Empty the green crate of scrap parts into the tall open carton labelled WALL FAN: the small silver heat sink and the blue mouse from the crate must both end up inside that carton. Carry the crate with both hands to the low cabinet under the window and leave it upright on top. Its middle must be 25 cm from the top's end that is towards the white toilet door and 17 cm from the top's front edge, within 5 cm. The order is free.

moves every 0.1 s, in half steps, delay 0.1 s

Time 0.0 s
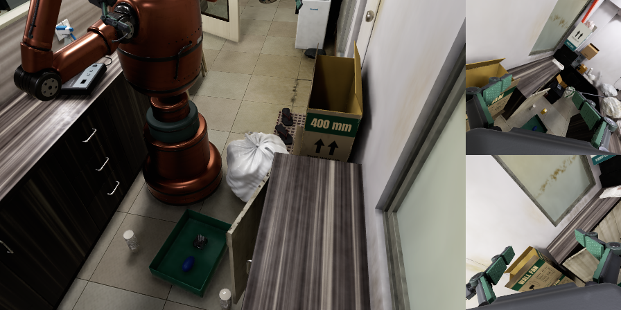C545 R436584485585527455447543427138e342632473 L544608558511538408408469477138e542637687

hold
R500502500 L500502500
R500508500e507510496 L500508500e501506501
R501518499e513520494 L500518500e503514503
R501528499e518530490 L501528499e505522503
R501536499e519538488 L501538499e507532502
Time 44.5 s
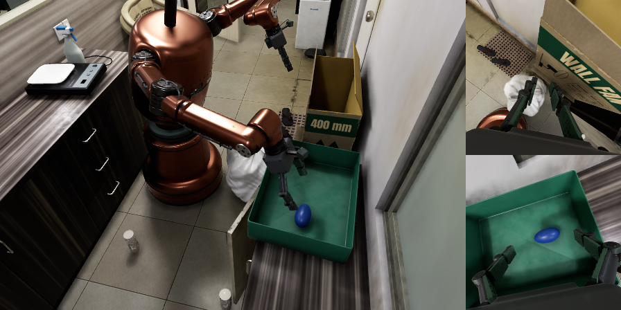C545 R548698409544589484465501406134e444645463 L560690592542591504517497402032e551632677

hold
R499498501
hold
R501506499500498500500
R504522496
R512548492500496500500
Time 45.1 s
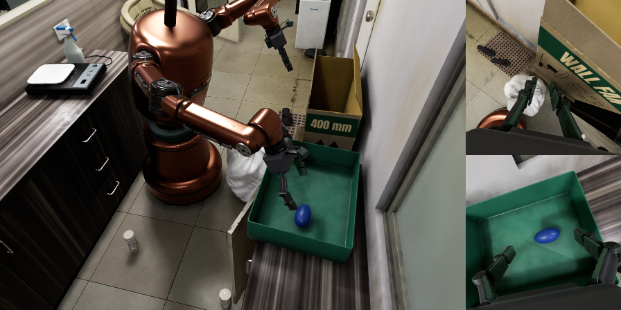C545 R548698409544589484465500406134e444645463 L560690592542591504517497402032e551632677

R516570488500494500500
R519582488500494500500
R519582488499494499500
R519572491
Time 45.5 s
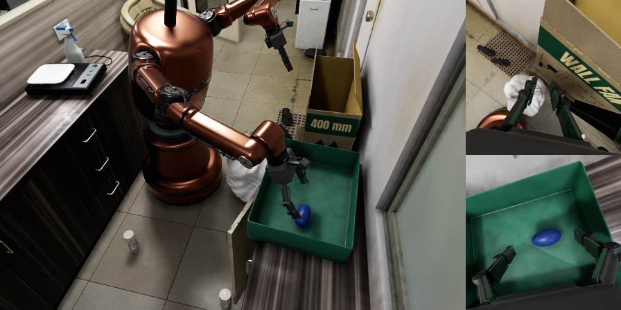C545 R550709407544589486468500405134e448652464 L560690592542591504517497402032e551632677

R515558492
R512546495
R510540496499500501500
R509528498
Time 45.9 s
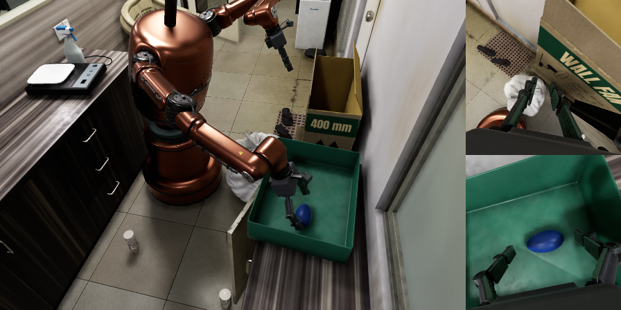C545 R553721406544589486470500405134e453661466 L560690592542591504517496402032e551632677

R504516499
hold
hold
R500498500500500500460
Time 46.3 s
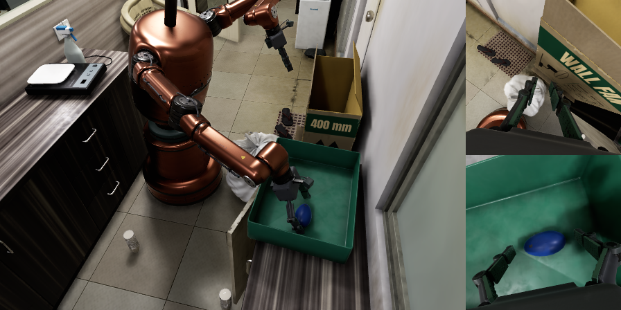C545 R554725405544589486470500405134e456664468 L560690592542591504517497402032e551632677

R500500500500500500460
R500500500500500500460
R499498501500500500462
hold
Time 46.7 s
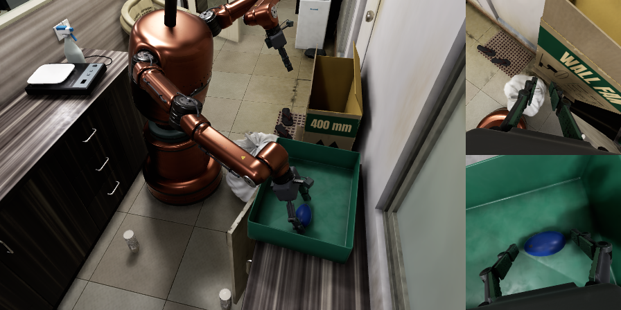C545 R554725405544589486470500405119e456664468 L560690592542591504517497402032e551632677

R500498500
hold
hold
hold
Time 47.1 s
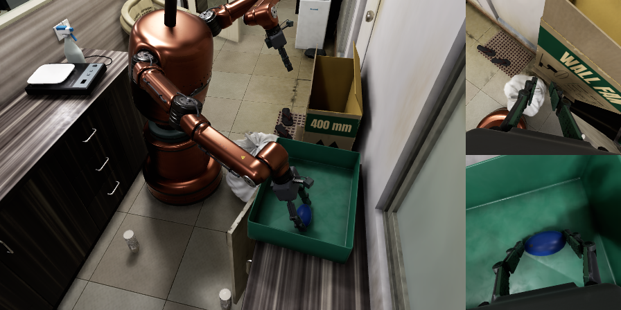C545 R554725405544589486470500405098e456664468 L560690592542591504517497402032e551632677

hold
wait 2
R501486516
R504468534
R511442560501500499500e460430479
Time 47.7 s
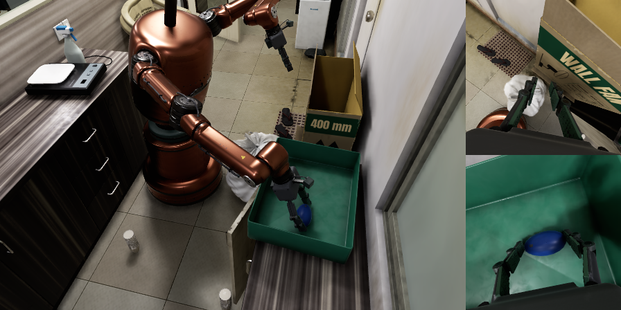C545 R554725406544589486470500405097e456664468 L560690592542591504517497402032e551632677

R517426579501500499500
R523420592502500496500
R529420598500498494500
R531420601500498494500
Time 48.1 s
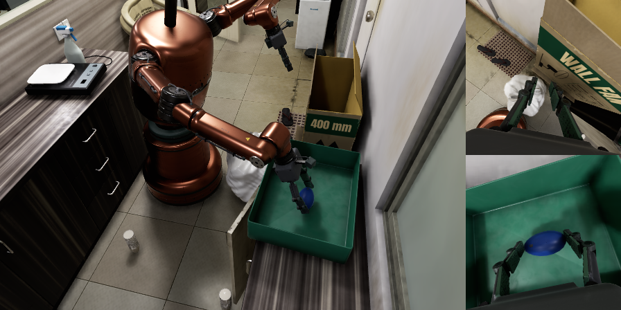C545 R557713418545588485470500405097e449651465 L560690592542591504517497402032e551632677

R534420601499498493500
R534422601497498494500
R536424600497496494500
R537424601497496494500
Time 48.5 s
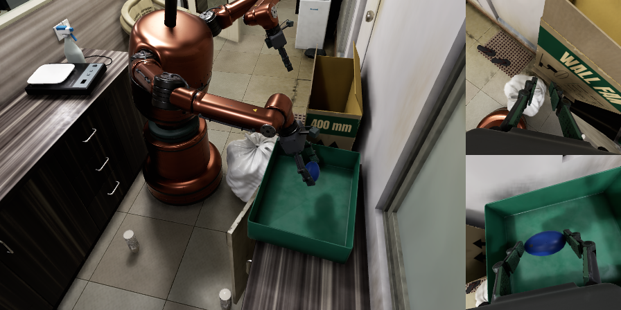C545 R563700436549586485470500404097e446639466 L560690592542591504517497402032e551632677

R538426603499496493500e513448526
R540428604499498493500
R538430605500498494500
R538434608502500496500
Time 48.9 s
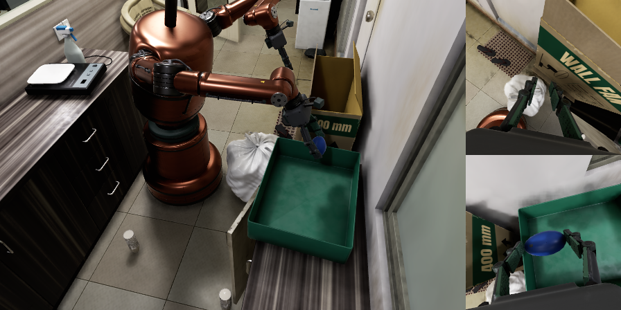C545 R570687454553584485472500404097e449630470 L560690592542591504517497402032e551632677

R535436608503500497500
R535442611506502500500
R537446612508504500500
R535452617512506505500
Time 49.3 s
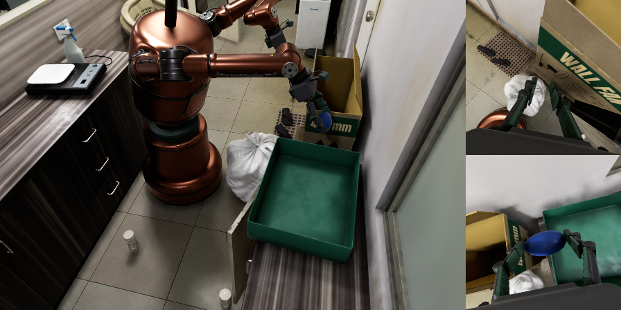C545 R577675473554583486472502404097e454623477 L560690592542591504517497402032e551632677

R532460619515508508500
R532470622519510512500e564486571
R532486625521512514500e571492579
R533510621519514518500
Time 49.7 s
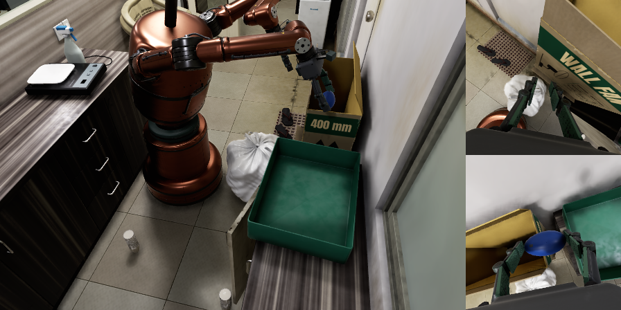C545 R583668494549586491467509406097e465620488 L560690592542591504517497402032e551632677

R535534614516514521500
R537558601512512522500
R538574584507510520500
R533578564503506519500
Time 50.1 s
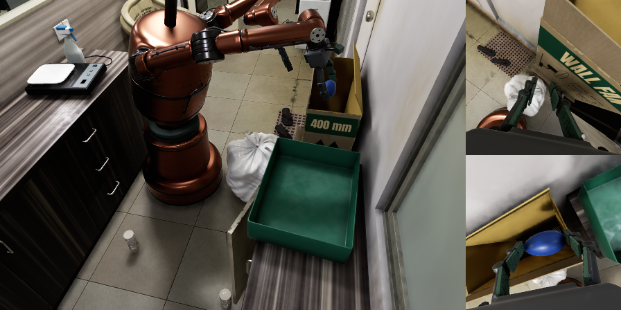C545 R590673515537593497458514410097e479623505 L560690592542591504517497402032e551632677

R527574545502504514500
R520562531498502510500
R513548521498502507500
R508526512
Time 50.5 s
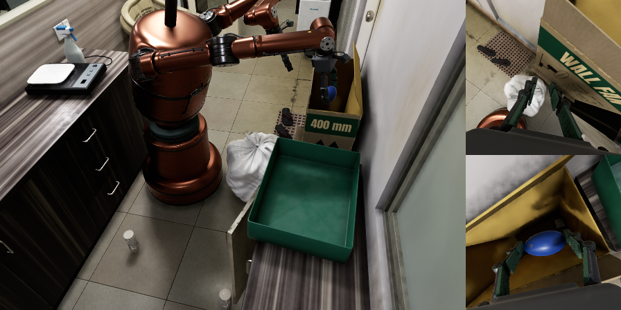C545 R595686525528596498454511412097e491635519 L560690592542591504517497402032e551632677

hold
hold
hold
R499498501
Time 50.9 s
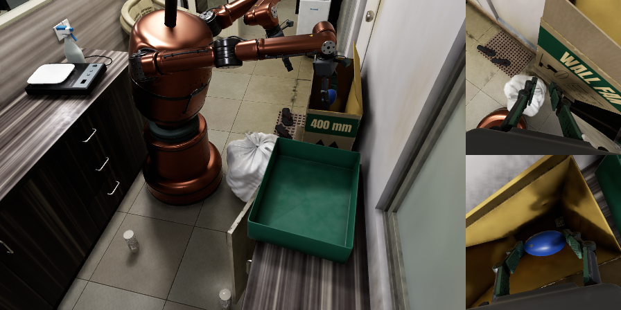C545 R596690526526597497453510412097e493639523 L560690592542591504517497402032e551632677

hold
hold
R500498500
hold
hold
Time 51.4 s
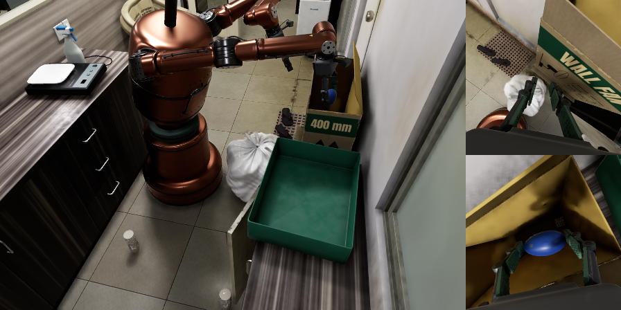C545 R596690526526596497453510412097e493639523 L560690592542591504517497402032e551632677

hold
hold
R500498500499500501516
hold
hold
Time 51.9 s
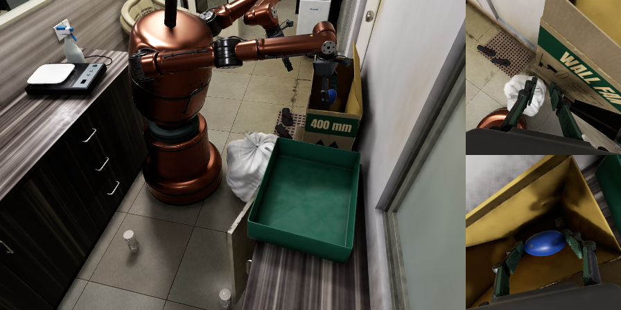C545 R596690526526597497453509412099e493639524 L560690592542591504517497402032e551632677

hold
hold
hold
R496490498500500497500
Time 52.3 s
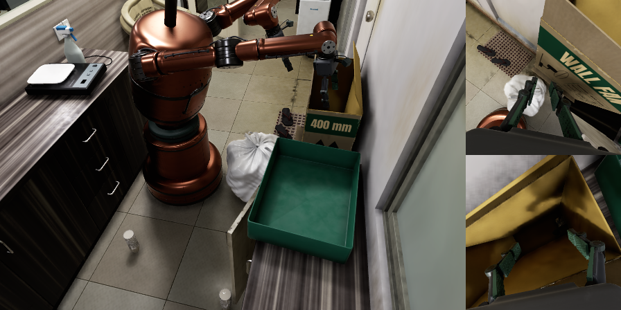C545 R596690526525597496453509412113e494640525 L560690592542591504517497402032e551632677

R490472492503500495500
R480444483505500490500
R467420476505498488500
R455402474505498485500
